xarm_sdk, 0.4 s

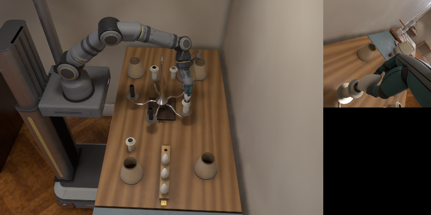R 571 -25 236, 2 0 -100, 18 -98 1, 12, tips 10 22 105, 14 56 105, 5 38 58. Base. Camera 481 -927 1165, -2 65 -76, 100 4 1
arm.set_servo_cartesian([571.4, -24.7, 236.5, 179.6, -0.9, 10.2])
arm.set_gripper_position(130)
arm.move_thumb(10.3, 22.1, 105.0)
arm.move_index(14.3, 56.1, 104.7)
arm.move_middle(5.5, 38.0, 57.6)
base.move(0.0, 0.0, 0.0)

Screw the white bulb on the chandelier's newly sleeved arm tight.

arm.set_servo_cartesian([571.7, -24.5, 236.7, 179.6, -0.9, 10.1])
arm.set_gripper_position(203)
arm.move_thumb(13.2, 17.6, 105.2)
arm.move_index(12.5, 61.7, 104.9)
arm.move_middle(5.5, 38.0, 56.9)
